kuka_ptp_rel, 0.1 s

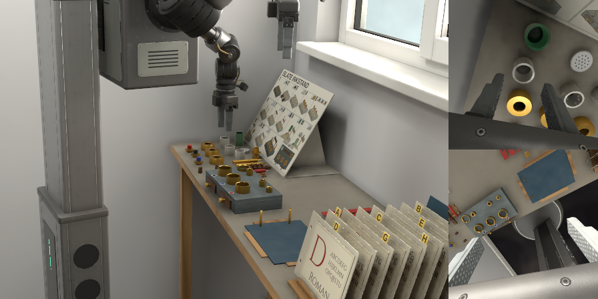R joints 143 15 -125 132 -44 27 -132, 381 -136 457, 0 0 -100, -45 -89 0, 110. L joints 77 37 -126 45 -49 21 -72, 578 511 77, 0 0 -100, -4 -100 0, 50. Torso joints 896. Base. Camera -502 -1456 701, 46 84 -30, 88 -47 3

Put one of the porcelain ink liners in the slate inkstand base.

R: PTP_REL {A1 -0.05, A2 0.01, A3 -0.05, A4 -0.08, A5 -0.02, A6 0.01, A7 -0.10}
L: PTP_REL {A1 -0.12, A2 -0.20, A3 -0.10, A4 -0.39, A5 0.05, A6 0.23, A7 -0.05}
